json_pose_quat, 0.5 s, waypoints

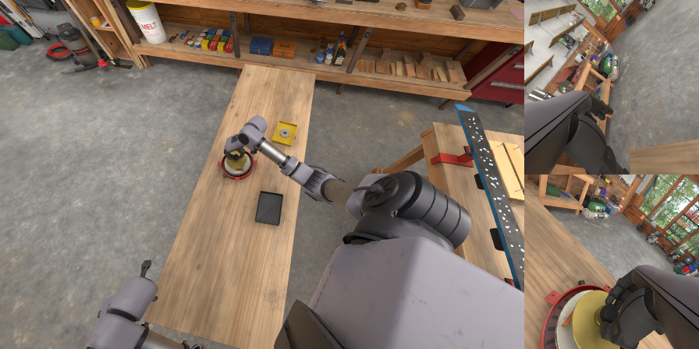R 536 -338 94, -1 -1 -100, 82 57 -1, 26, tips 14 28 124, 22 69 125, 5 68 125, -12 41 56, -27 39 51. L 451 295 159, -10 21 -97, -69 -72 -8, 96, tips 15 12 123, 26 -105 124, 5 -106 125, -16 -106 122, -40 -102 103. Base. Camera 193 -50 831, 23 -34 -91, -83 -55 0
{"right": {"position": [0.536, -0.338, 0.094], "rotation": [0.005, -0.465, -0.885, 0.006], "gripper": 0.026, "thumb": [0.014, 0.028, 0.124], "index": [0.022, 0.069, 0.125], "middle": [0.005, 0.068, 0.125], "ring": [-0.012, 0.041, 0.056], "little": [-0.027, 0.039, 0.051]}, "left": {"position": [0.451, 0.295, 0.159], "rotation": [0.080, -0.923, 0.367, 0.084], "gripper": 0.096, "thumb": [0.015, 0.012, 0.123], "index": [0.026, -0.105, 0.124], "middle": [0.005, -0.106, 0.125], "ring": [-0.016, -0.106, 0.122], "little": [-0.040, -0.102, 0.103]}, "base": [0.000, 0.000, 0.000]}

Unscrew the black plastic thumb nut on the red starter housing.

{"right": {"position": [0.537, -0.337, 0.095], "rotation": [0.003, -0.885, -0.465, 0.000], "gripper": 0.036, "thumb": [0.014, 0.022, 0.125], "index": [0.023, 0.073, 0.125], "middle": [0.005, 0.072, 0.126], "ring": [-0.012, 0.039, 0.065], "little": [-0.027, 0.038, 0.059]}}
